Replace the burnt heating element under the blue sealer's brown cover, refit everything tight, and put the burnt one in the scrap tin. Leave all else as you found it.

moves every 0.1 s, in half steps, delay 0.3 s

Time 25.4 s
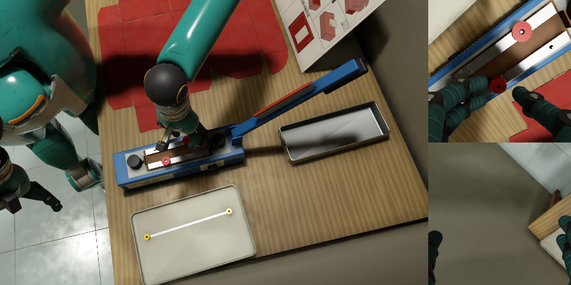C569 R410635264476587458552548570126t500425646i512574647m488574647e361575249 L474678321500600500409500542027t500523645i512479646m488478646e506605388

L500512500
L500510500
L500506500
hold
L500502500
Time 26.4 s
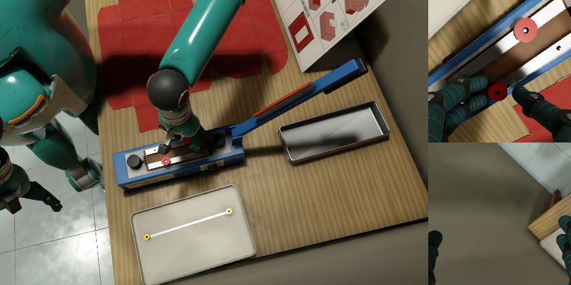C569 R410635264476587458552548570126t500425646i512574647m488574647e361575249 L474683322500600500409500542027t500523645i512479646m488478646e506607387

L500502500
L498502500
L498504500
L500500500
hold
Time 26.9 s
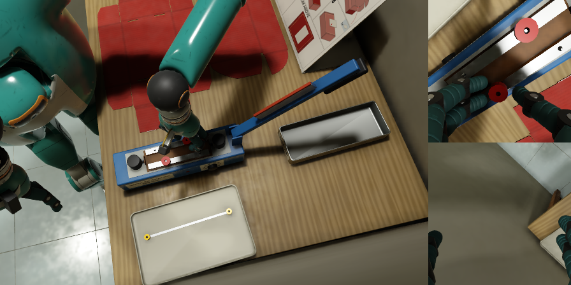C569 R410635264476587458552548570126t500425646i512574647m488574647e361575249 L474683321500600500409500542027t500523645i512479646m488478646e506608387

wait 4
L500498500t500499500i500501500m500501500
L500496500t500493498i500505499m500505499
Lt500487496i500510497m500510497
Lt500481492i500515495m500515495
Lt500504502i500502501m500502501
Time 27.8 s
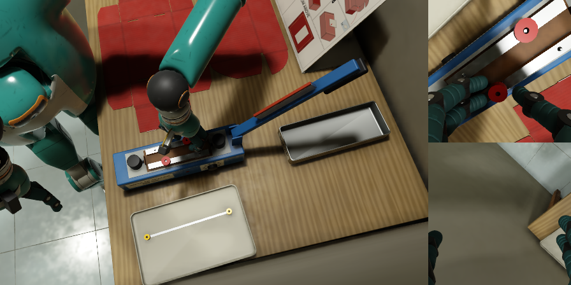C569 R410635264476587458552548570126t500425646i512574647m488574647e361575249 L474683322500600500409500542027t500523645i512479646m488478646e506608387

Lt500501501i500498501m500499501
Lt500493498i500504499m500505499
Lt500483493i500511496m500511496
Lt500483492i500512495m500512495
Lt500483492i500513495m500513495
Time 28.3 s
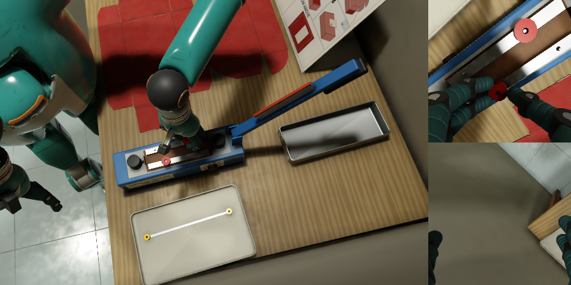C569 R410635264476587458552548570126t500425646i512574647m488574647e361575249 L474683321500600500409500542014t500516644i512485645m488485645e506607387

hold
Lt500484493m500513495
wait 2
L500502500500476500500
L500502498500454500500
L500502498500444500500
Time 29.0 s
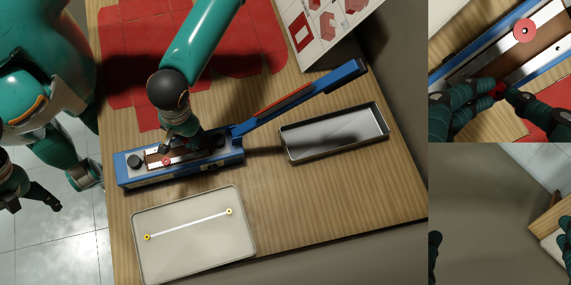C569 R410635264476587458552548570126t500425646i512574647m488574647e361575249 L474682322500600500409500542009t500513643i512487645m488486645e506607387

L500502498500444500500
L500504498500444500500t500486494i500510496m500512495
L500506500500442500500t500493498i500507498m500509497
L500506500500442500500t500493498i500507498
L500506500500444500500
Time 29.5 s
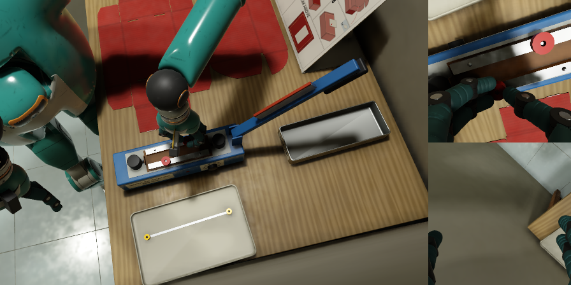C569 R410635264476587458552548570126t500425646i512574647m488574647e361575249 L474682321500600500400500501003t500508641i512489644m488488645e506608387

L500508500500444500500t500492496i500509496m500510496
L500508500500444500500e500500498
L500508500500442502500t500490496i500510496m500512496e500498496
L500508498500442502500
L500508498500442500500t500489494i500511495m500513495
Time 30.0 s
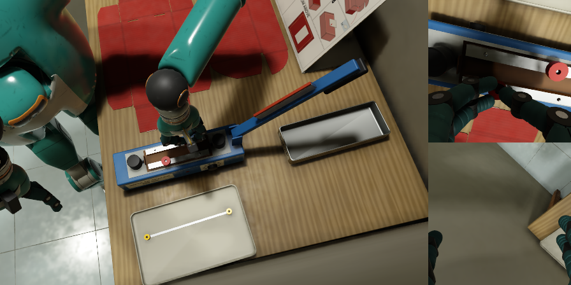C569 R410635264476587458552548570126t500425646i512574647m488574647e361575249 L474682321500600500413500451003t500508642i512489645m488487645e506608387

L500508500500444500500
L500508500500444502500
L500508498500440502500
L500508498500426500500
L500508498500410500500
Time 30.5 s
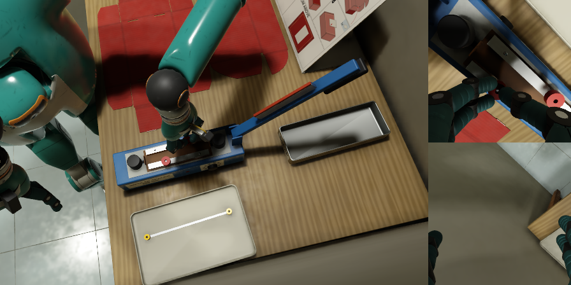C569 R410635264476587458552548570126t500425646i512574647m488574647e361575249 L475682321500600500450500414002t500508642i512489645m488487645e506609387

L500508498500400502500e500502500
L500508498498398502500
L500508500498400502500
L500508500500400502500
L500508498500400502500
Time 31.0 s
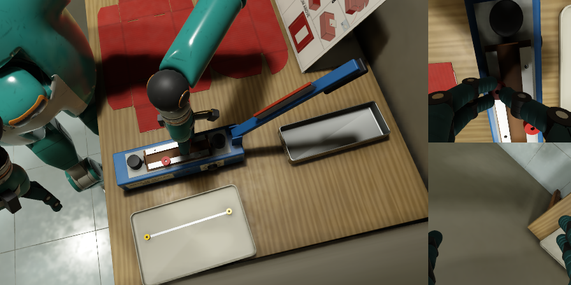C569 R410635264476587458552548570126t500425646i512574647m488574647e361575249 L475682321500600500515500401002t500508642i512489645m488487645e506609387

L500508498500398500500
L500508500498398500500e500500500
L502508500498400500500
L502508498500400502500
L502508498500398502500
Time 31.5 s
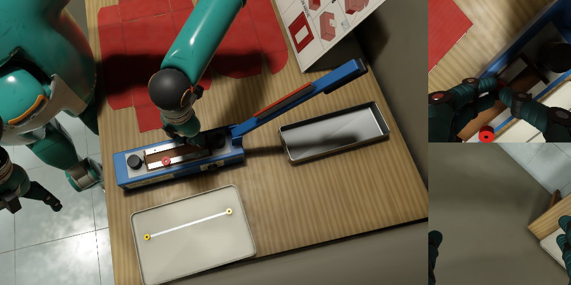C569 R410635264476587458552548570126t500425646i512574647m488574647e361575249 L475682321500600500588500453002t500508642i512489645m488488645e506610388

L502508500498398500500
L502508500498406500500t500489495m500512495
L502506498500438500500t500495498i500506498m500507497
L502506498500480500500t500505502i500497501m500499500
L504504498500538500500t500513504i500491502m500492502e500494498
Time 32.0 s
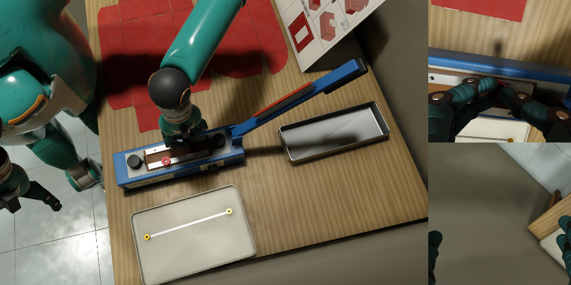C569 R410635264476587458552548570126t500425646i512574647m488574647e361575249 L475682322500600500587500550002t500508642i512489645m488488645e506611389

L504504498500584500500t500514504i500489502m500491502
L504504498500606500500t500516504i500489502m500492501
L500500498500610500500t500507501i500494501m500497500
L498498498502608500500t500501500i500499500
L498500498502610498500e500494494
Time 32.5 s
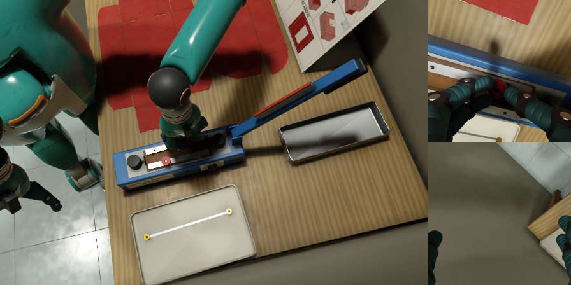C569 R410635264476587458552548570126t500425646i512574647m488574647e361575249 L476682321500600500596500529021t500519645i512481646m488481647e506610389

L500500498500610498500t500498500
L500500498500610500500
L498502498502610500500
L498500498500608500500
L498500498500610500500e500492498
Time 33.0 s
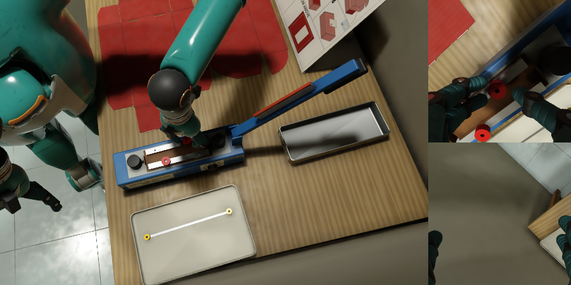C569 R410635264476587458552548570126t500425646i512574647m488574647e361575249 L475681321500600500575499434027t500522646i512478647m488479647e506610388

L498500500500610498500
L498500500500610498500
L498502502500608500500
L498502502502608500500
L498500502500610498500
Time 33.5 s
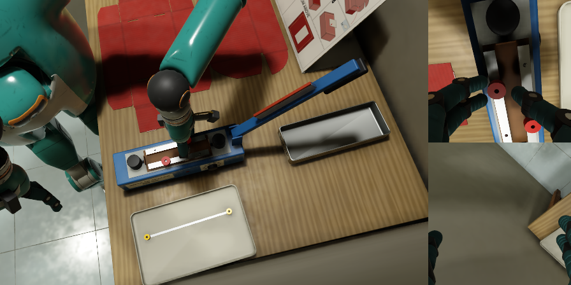C569 R410635264476587458552548570126t500425646i512574647m488574647e361575249 L475682320500600500493500400026t500522646i512479647m488479647e506609387

L498500500500610500500e500492498
L498500502500610500500
L500500502500610498500
L500500502500610498500
L500500502502610500500
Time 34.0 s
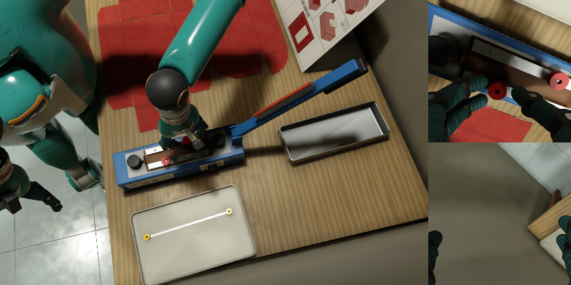C569 R410635264476587458552548570126t500425646i512574647m488574647e361575249 L474682321500600500411500454026t500522646i512479647m488479647e506608387

L500500504502610500500e500494500
L500502502500608500500
L502502502500608500500
L502500502500610498500
L502502502500610498500t500499500e498494498
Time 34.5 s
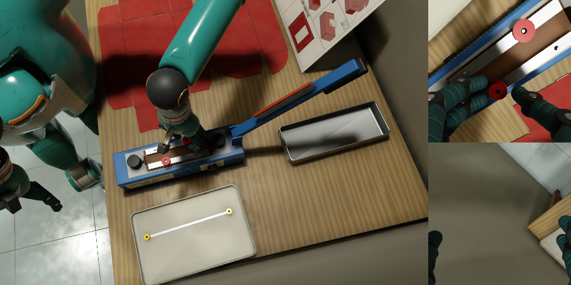C569 R410635264476587458552548570126t500425646i512574647m488574647e361575249 L474682322500600500420500560026t500522646i512479647m488479647e506607388

L502504500500610500500t500494498i500505499m500505499
L504502498500602500500t500496500i500504500m500504500
L502504500502566498500t500495500i500505500m500505500
L500504500500526498500i500504500m500504500
L500502500500506500500t500496500i500505500m500505500
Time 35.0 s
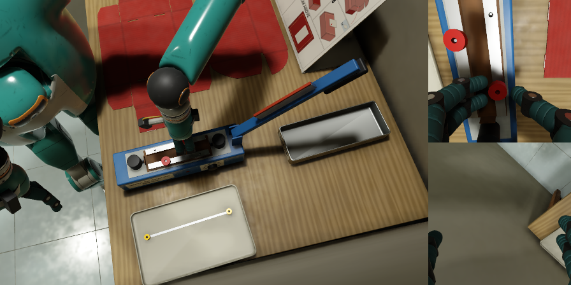C569 R410635264476587458552548570126t500425646i512574647m488574647e361575249 L475682322500600499508501600021t500519645i512481646m488481646e506607388

Lt500501500i500505500m500505500
L500500500t500499500i500501500m500501500
Lt500491496i500506497m500505497
L500500502500492500500t500483493i500511495m500511495
L500500500500454500500t500482492i500512495m500512495
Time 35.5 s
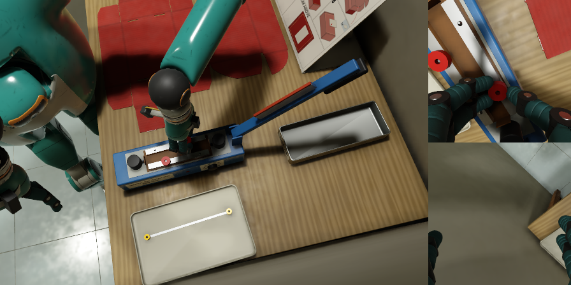C569 R410635264476587458552548570126t500425646i512574647m488574647e361575249 L475683322500600500529500596014t500517646i512485647m488486647e506607388

L498500500500412500500t500486494i500511496m500511496
L498500498500392500500t500487494i500510496m500510496e502498500
L498500498498390502500t500488495i500509497m500509497
L498498498498388502500t500489495i500508497m500508497
L498498498500388500500t500489496
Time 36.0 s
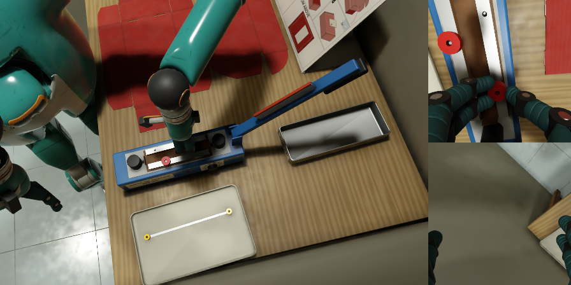C569 R410635264476587458552548570126t500425646i512574647m488574647e361575249 L475683322500600500476500597010t500514645i512486646m488487646e506607388

L498500496500388500500t500490496
L498500496500390500500e502500498
L500500496498388502500i500507497m500507497
L500500496498388502500
L500500496500388500500
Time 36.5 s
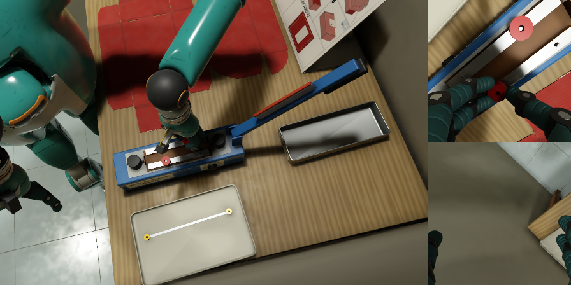C569 R410635264476587458552548570126t500425646i512574647m488574647e361575249 L474683322500600500404500529011t500514645i512486646m488487646e506608387

L502500496500388500500
L502500498500388500500e500498500
L502500498498388500500
L502500498498388502500
L504500498500388502500
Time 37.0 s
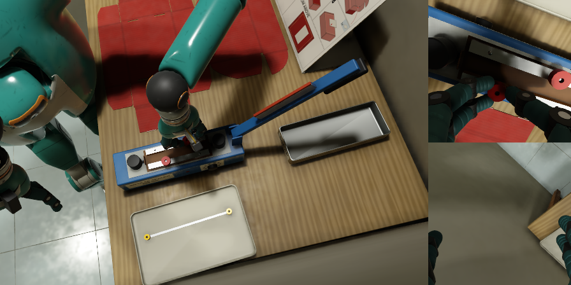C569 R410635264476587458552548570126t500425646i512574647m488574647e361575249 L474683321500600500420500440011t500514645i512486646m488486646e506610387

L504500498500388502500
L504500500500388500500e500498500
L502498500500390500500
L502500500500390500500
L502500502500388500500
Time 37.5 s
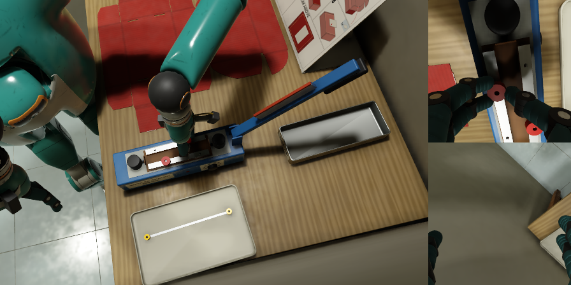C569 R410635264476587458552548570126t500425646i512574647m488574647e361575249 L475683321500600500522500402011t500514645i512486646m488486646e506610388

L502498502498388500500
L502500502498388500500e500496504
L500500502500388502500
L500500502500390502500
L500500502500388500500
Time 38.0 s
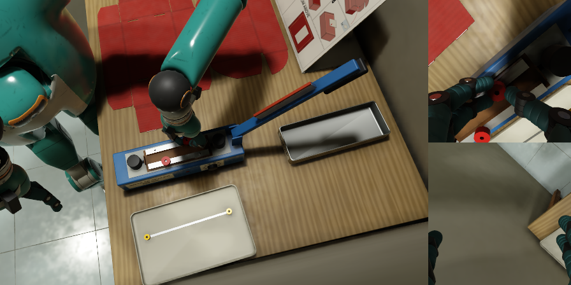C569 R410635264476587458552548570126t500425646i512574647m488574647e361575249 L475683321500600500591500459011t500514645i512486646m488486646e506611388

L498500502500388500500
L498498502500396500500t500493497i500506498m500506498
L498498500498434500500t500498499i500502499m500502499
L500496500498482500500t500501500i500499500m500499500e500492502
L500496500500538500500t500502500i500497500m500498500
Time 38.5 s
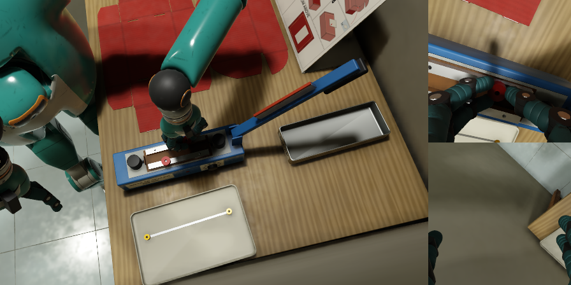C569 R410635264476587458552548570126t500425646i512574647m488574647e361575249 L475683322500600500576500565011t500514645i512486646m488486646e506612389

L502496498502586500500t500503500i500497500m500497500
L502496498502608500500t500504500i500496500m500496500
L500498498500610500500m500496500
L500498498500612500500t500502500m500498500e500492498
L500500498500612498500t500502500m500498500
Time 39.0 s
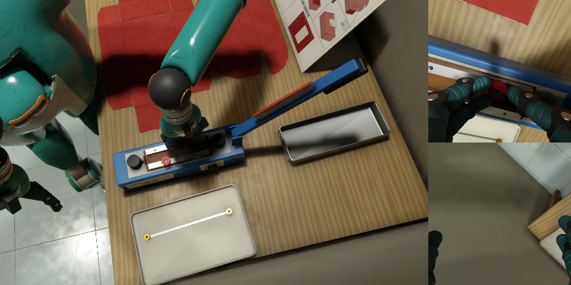C569 R410635264476587458552548570126t500425646i512574647m488574647e361575249 L476682321500600500596500528019t500518645i512482646m488483646e506611389

L500500498500612498500
L498502498502612500500
L498500498502612500500t500501500
L498500498500610498500e500492496
L498500498500610498500i500499500
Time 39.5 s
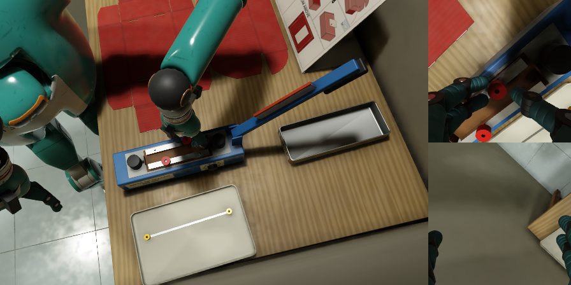C569 R410635264476587458552548570126t500425646i512574647m488574647e361575249 L475682321500600500580500439024t500521645i512480646m488480646e506610388

L498498500500610500500
L498500500500612500500
L498500500500612500500
L498502502500612500500
L498500502500612498500e500492502
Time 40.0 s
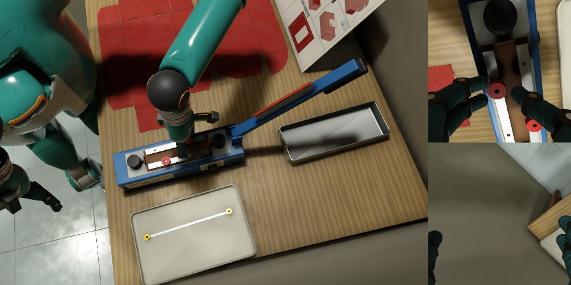C569 R410635264476587458552548570126t500425646i512574647m488574647e361575249 L475682321500600500478500402025t500522645i512479646m488480646e506610388

L498500502500610498500
L498500502502610498500
L498500502502610500500
L500500502500612500500
L502500502500612500500e498490502
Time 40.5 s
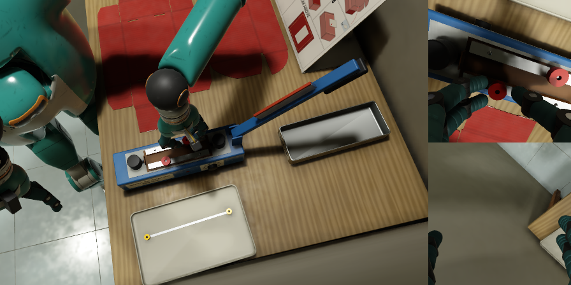C569 R410635264476587458552548570126t500425646i512574647m488574647e361575249 L474682321500600500409500459025t500522645i512479646m488480646e506609388

L500500502500612500500
L502498502500610498500
L502502502500612498500
L502502502500612500500
L502502502502610500500m500499500
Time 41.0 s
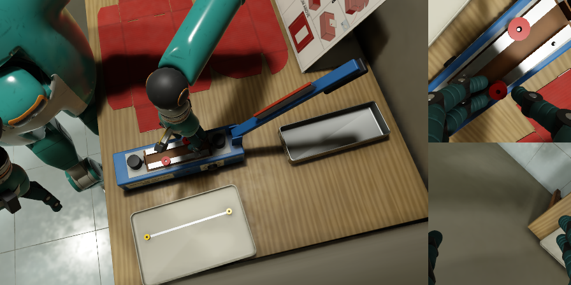C569 R410635264476587458552548570126t500425646i512574647m488574647e361575249 L474682322500600500425500566025t500522645i512479646m488480646e506608388

L502502500502610498500t500497499i500502499m500502499e502494500
L502502498500606498500t500497500i500503500m500502500
L502504500500568500500t500496500i500504500m500504500
L502504500500526500500t500496501m500503501
L500502500500506500500t500496500i500504500m500504500
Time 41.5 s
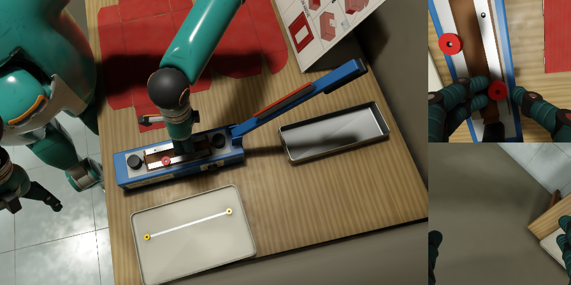C569 R410635264476587458552548570126t500425646i512574647m488574647e361575249 L475682322500600500517500599022t500520645i512480646m488481646e506607388

Lt500495500i500504500m500504500
Lt500501500i500504500m500505500
Lt500499499i500501500m500500501
L500500500500492500500t500494498i500502499m500502499
L498500502500454500500t500489496i500505498m500505497
L498500500500412500500t500488495i500507497m500507496
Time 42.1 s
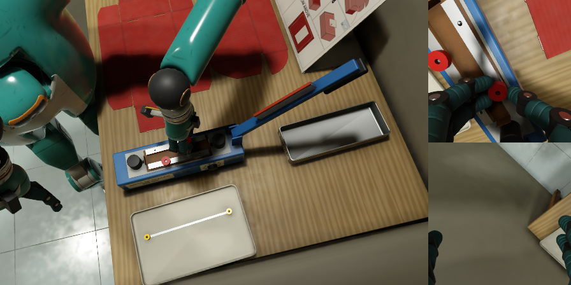C569 R410635264476587458552548570126t500425646i512574647m488574647e361575249 L475683322500600499529500596015t500517646i512485647m488485647e506607388

L498500498500394502500t500490496m500507497e500500498
L498500498500390502500i500508498
L498498498498388500500
L498500496498388500500t500490496
L498500496500388500500
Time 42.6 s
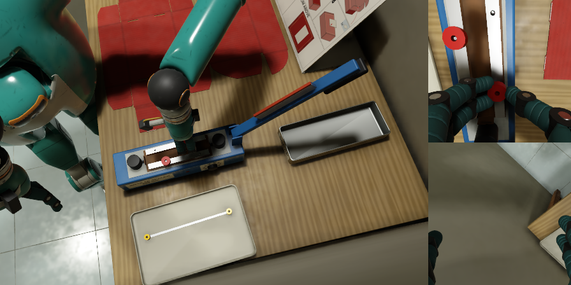C569 R410635264476587458552548570126t500425646i512574647m488574647e361575249 L475683322500600500476500597011t500514645i512486646m488486645e506608388

L500498496500388502500e500498496
L500500496500390502500
L500500496500388500500
L500500496500388500500
L502500496498388500500
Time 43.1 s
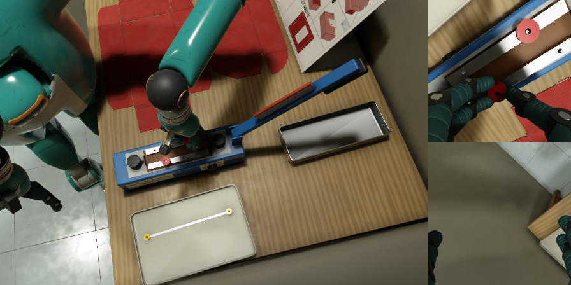C569 R410635264476587458552548570126t500425646i512574647m488574647e361575249 L474683322500600500402500518011t500514645i512486646m488486645e506609388

L502498498498390500500e500498500
L502498498500388500500
L504500498500388502500
L504500498500390502500
L504500500500388500500
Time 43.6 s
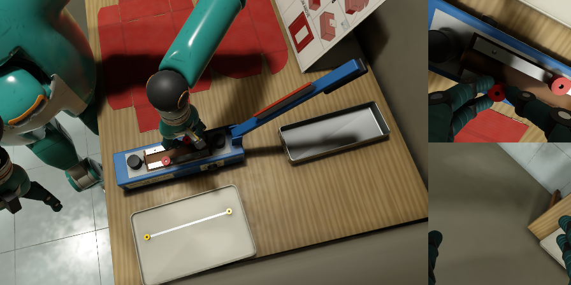C569 R410635264476587458552548570126t500425646i512574647m488574647e361575249 L474683321500600500434500425011t500514645i512486647m488486646e506610387

L504500500500388500500e500498500
L502500500498388500500
L502500500498388500500
L502500502500388500500
L502500502500390502500
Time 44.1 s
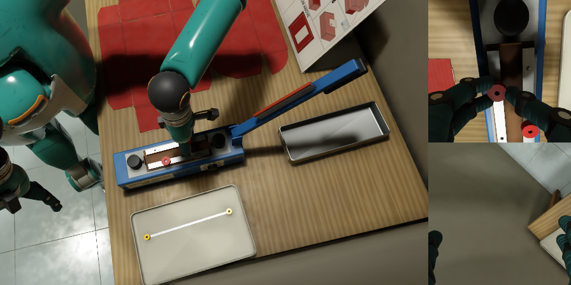C569 R410635264476587458552548570126t500425646i512574647m488574647e361575249 L475683321500600500532500405011t500514645i512486647m488486646e506611388

L502500502500390502500e500496504
L500500502500388500500t500492497i500507497m500505499
L500500502500388500500t500494498i500506497m500504499
L500500502498390500500t500492498i500507497m500505499
L500500502498388500500t500494498i500505498m500504499
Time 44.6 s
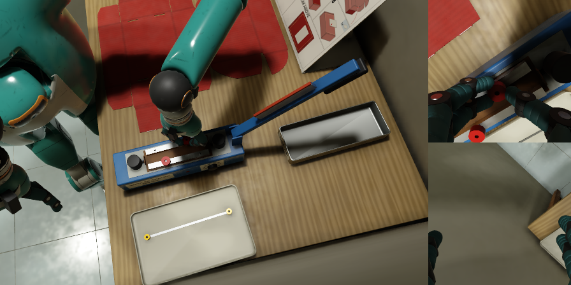C569 R410635264476587458552548570126t500425646i512574647m488574647e361575249 L475683321500600500598500479011t500514645i512486647m488486646e506611388

L498500502500396502500t500495498i500504498m500503499
L498498500500434502500t500498499i500502499m500501499
L500496500500480500500t500501500i500499500m500499500
L500496500500538500500t500502500i500498500m500498500e500490498
L500496498500586500500t500503500i500497500m500497500
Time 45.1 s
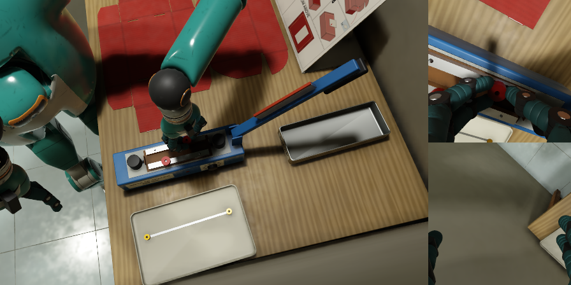C569 R410635264476587458552548570126t500425646i512574647m488574647e361575249 L475683322500600500572500569012t500515645i512486646m488486646e506613389

L500496498500608500500t500504500i500496500m500496500
L502498498500612498500m500496500
L502498498500612498500t500503500m500498500
L500500498500612500500m500499500e500492496
L498500498502610500500m500499500
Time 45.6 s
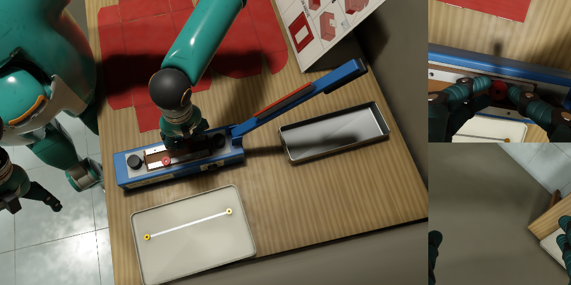C569 R410635264476587458552548570126t500425646i512574647m488574647e361575249 L475682321500600500598500518020t500519646i512481646m488482646e506611389

L498500498500610498500
L498500498500612498500
L500500498500612498500
L498500498500612500500i500499500
L498500500502612500500e500492498
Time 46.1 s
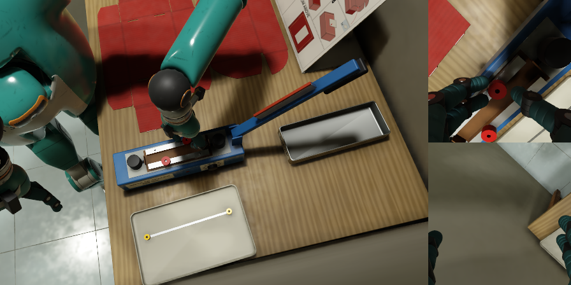C569 R410635264476587458552548570126t500425646i512574647m488574647e361575249 L475682321500600500573500432024t500521646i512480646m488480646e506610388

L498500500502610498500
L498500500500610498500
L496502502500612500500
L498500502500612500500
L498500502500610500500e500492500
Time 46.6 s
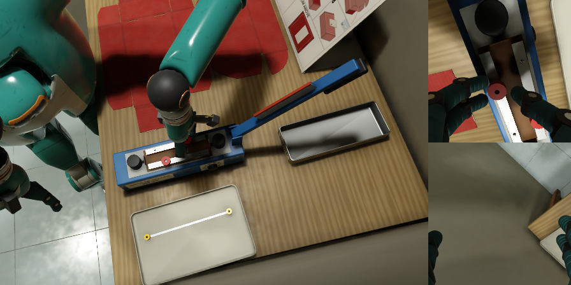C569 R410635264476587458552548570126t500425646i512574647m488574647e361575249 L475681320500600500478500402025t500521646i512479646m488480646e506610387

L498500502500612500500
L500498502500612498500
L500498502500612498500
L500500502502612500500
L500500502502612500500e500494500
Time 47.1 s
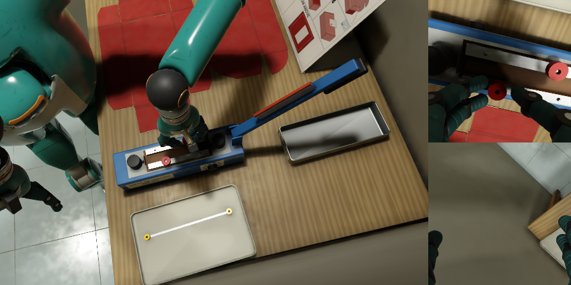C569 R410635264476587458552548570126t500425646i512574647m488574647e361575249 L474682321500600500405500469025t500521646i512479646m488480646e506609388

L502500502500610500500
L502500502500610500500
L502502502500612498500
L502502500500612498500t500499500
L502504500500610500500t500496499i500502500m500502500e500494500
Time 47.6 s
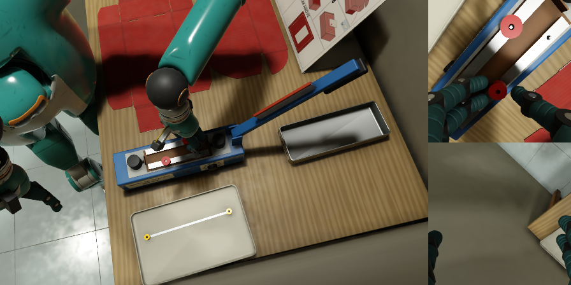C569 R410635264476587458552548570126t500425646i512574647m488574647e361575249 L474681322500600500425500566025t500521646i512479646m488480646e506608388

L502504500502604500500t500496500i500503500
L502502500500568498500t500495500i500505500m500504500
L500502500500528500500t500496500i500505500m500504500
Lt500501500i500505500m500504500
Lt500501500i500505500m500504500
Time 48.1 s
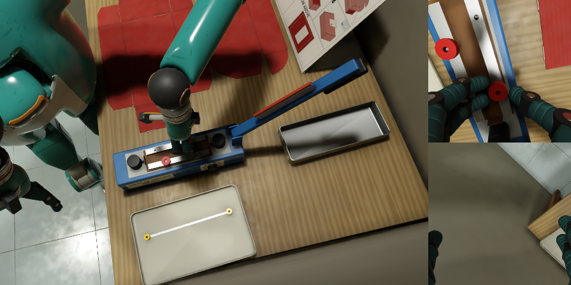C569 R410635264476587458552548570126t500425646i512574647m488574647e361575249 L475682322500600500517500599021t500518645i512480646m488481646e506608388

Lt500498500i500501500m500499500
Lt500493498i500502499m500502499
L502502502500492500500t500489496i500505498m500505498
L500502500500454500500t500488495i500507497m500507497
L498500500500414500500
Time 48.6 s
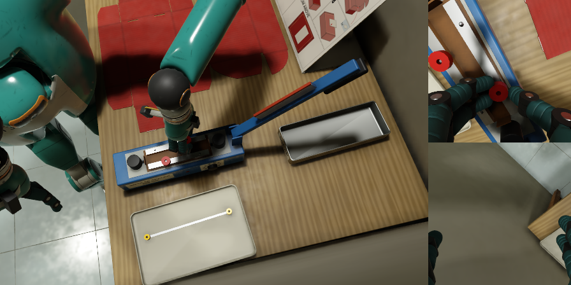C569 R410635264476587458552548570126t500425646i512574647m488574647e361575249 L475682322500600500529500596016t500517646i512485647m488484646e506608388

L498500498500392500500i500508497m500508497
L498500498498390500500m500507498e500498498
L498498498498388500500
L498498498500388500500
L500500496500388502500
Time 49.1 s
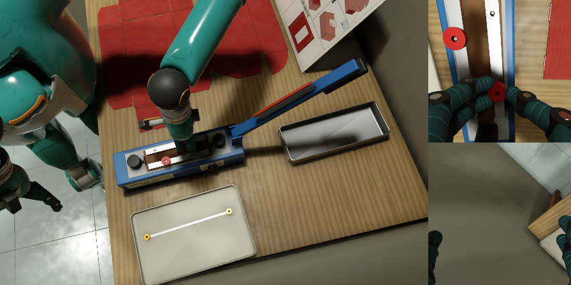C569 R410635264476587458552548570126t500425646i512574647m488574647e361575249 L475683322500600500476500597012t500515645i512486646m488485646e506609388

L500500496498390502500
L500500498498390500500
L500500498500390500500e500498496
L500500496500388502500
L502500496500388502500
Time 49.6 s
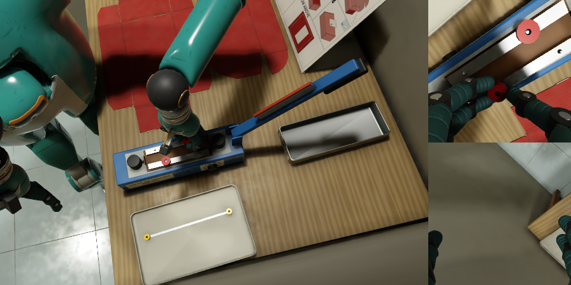C569 R410635264476587458552548570126t500425646i512574647m488574647e361575249 L474683321500600499402500518012t500515645i512486646m488485646e506610388

L502500498500388500500
L502500498500388500500
L502500498498388500500
L502498498498388500500e500496502
L502500500500390502500
